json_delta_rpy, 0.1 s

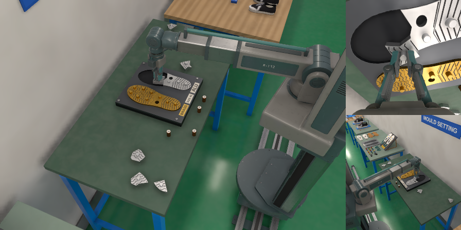R 672 225 927, -1 0 -100, -100 5 1, 13. Base. Camera -13 1063 2009, 36 -50 -79, -82 -58 -1

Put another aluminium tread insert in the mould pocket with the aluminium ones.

{"arm": {"position": {"x": 0.0, "y": 0.0, "z": -5.2}, "grip": 0.00}}
